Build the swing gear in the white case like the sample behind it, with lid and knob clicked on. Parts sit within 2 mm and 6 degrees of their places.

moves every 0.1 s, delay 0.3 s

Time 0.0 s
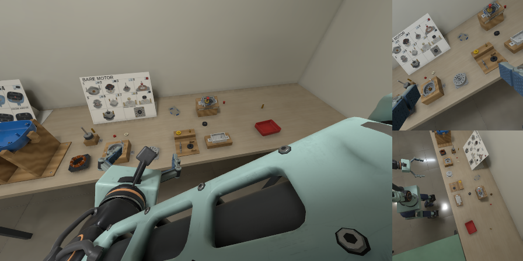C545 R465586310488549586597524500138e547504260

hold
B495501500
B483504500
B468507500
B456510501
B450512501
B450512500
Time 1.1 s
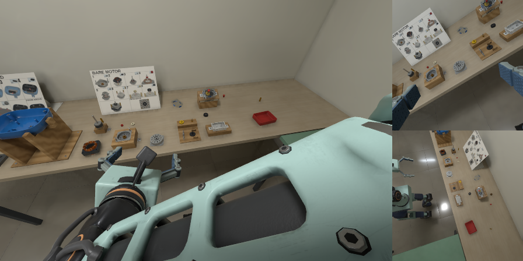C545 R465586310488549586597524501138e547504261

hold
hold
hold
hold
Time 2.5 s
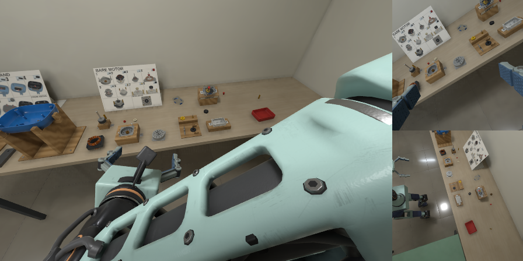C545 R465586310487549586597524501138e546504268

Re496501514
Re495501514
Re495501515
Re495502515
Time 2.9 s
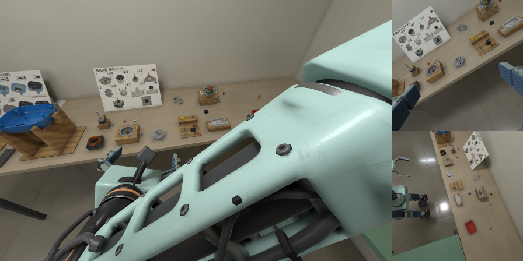C545 R465586310487549586597524501138e544504274

Re494502516
R500499500500500500460e494502516
R495501508500500500460e494501506
R485505520499500499460e493498494
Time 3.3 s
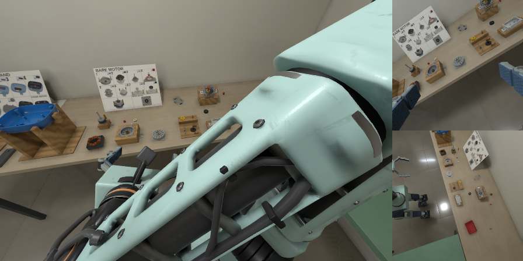C545 R465586310487549586597524501138e542505281

R480507533498500498460e493498490
R479508543496499498460e494498493
R485508549495499498472e497498496
R490507552495499498500e498499498
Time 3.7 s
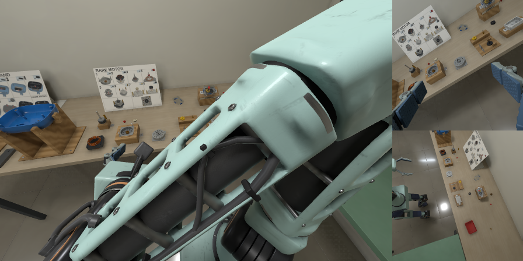C545 R461587316488551585597523500105e539505280

R497507552495498498500
R502507553495498498500
R509507553495498498500e499499499
R513507552495498498500e498500501
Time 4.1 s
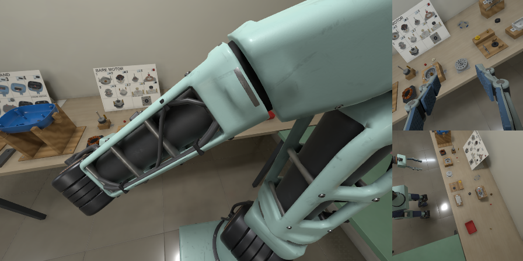C545 R455591338490557581598518499070e536504278

R518507551495499498500e495500499
R522507549495499498500e495500503
R525507546495498498500e501502511
R529508545494498497500e513506526
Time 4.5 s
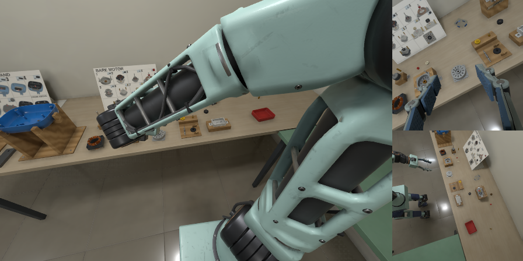C545 R460594361491564576599514499070e533504277

R531509543493499497500
R534511541493499496500
R537512538493499496500
R537513536492499496500
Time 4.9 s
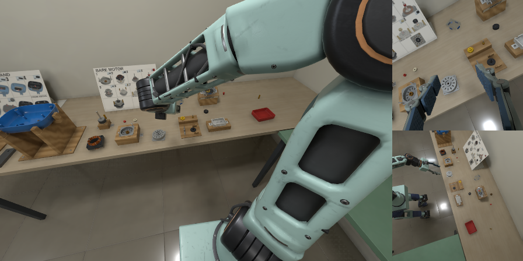C545 R471598381493571570600510500070e539507288

R534512534492499495500
R528512534493499496500
R519510531496500497500
R511506526499500499500
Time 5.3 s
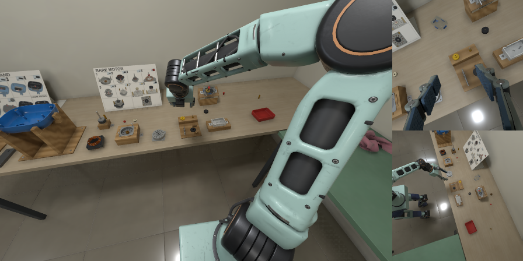C545 R485603395496579561600504500070e549513300

R505503517
hold
hold
hold
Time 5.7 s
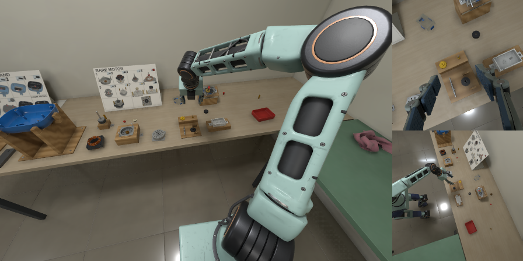C545 R495607410499584555600500501070e556523313

hold
R500502500
R500506500e497505499
R500512500e497512499
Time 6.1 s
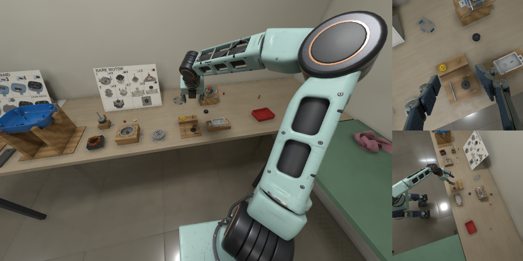C545 R495607411499583556600500501070e556523313

R500517500e499518500
R500522500e500521502
R500526500e499522503
R500524500e499521502
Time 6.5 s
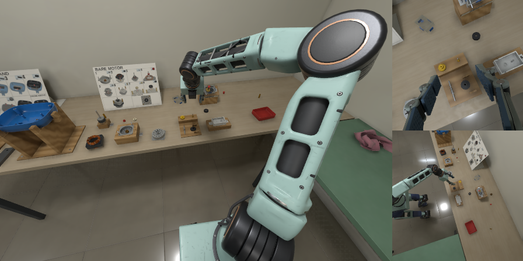C545 R495608411499583556600500501070e555523313

R500521500e499520501
R500517500e499519500
R500518500e499520500
R501520500e500521500
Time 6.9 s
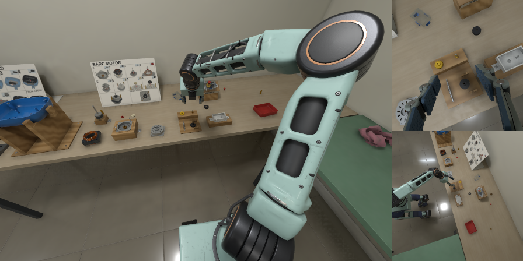C545 R495609411499583556600500501070e555524314

R501521500e500521501
R500520500e499520501
R500520500e499520501
R500520500e499520500
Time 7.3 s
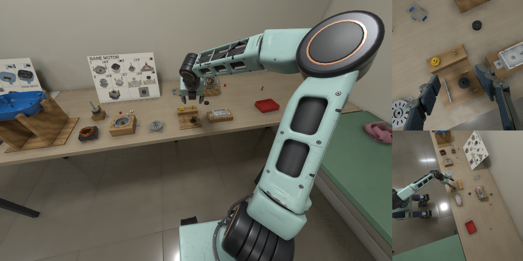C545 R495609411499583556600500501070e555524314

R500519500e500520500
R500520500e500521501
R500519500e500520501
R500518500e499519500
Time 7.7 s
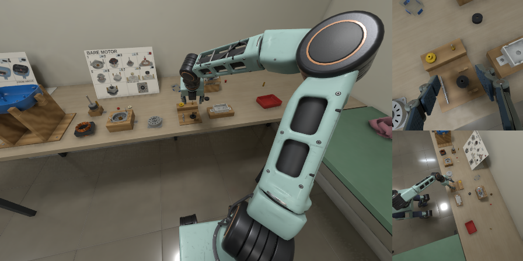C545 R495609411499583556600500501070e555524314

R500514500e499519498
R500508500e499514498
hold
hold
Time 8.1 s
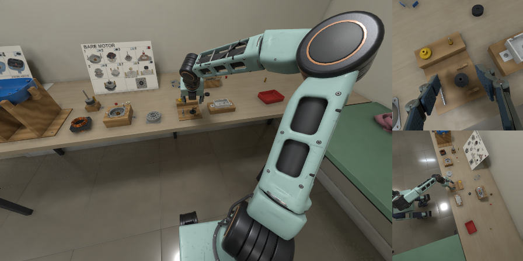C545 R495609411499583556600500501070e555524313

hold
hold
hold
R500509503
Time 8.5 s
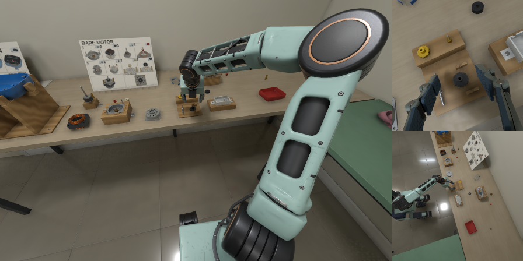C545 R495607411499583556600500501070e555522313

R499517505500500500460
R499522505499500499460
R499520502500500500460
R500517501500500500465
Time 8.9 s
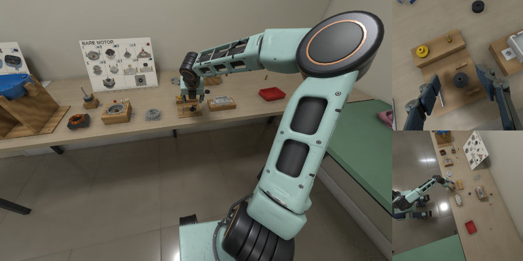C545 R495611412499583556600500501068e555524315

R500512500
R500507500
hold
hold
